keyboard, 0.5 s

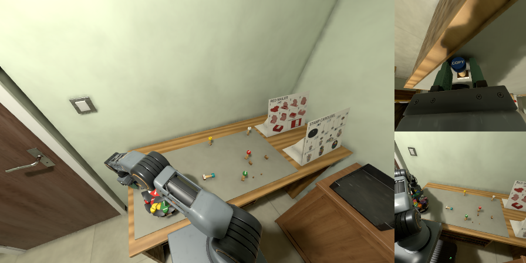R -346 733 385, 29 95 -8, 27 0 96, 38. Base. Camera 764, 0 66 75, 100 0 0

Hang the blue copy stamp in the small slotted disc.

> f3 x37
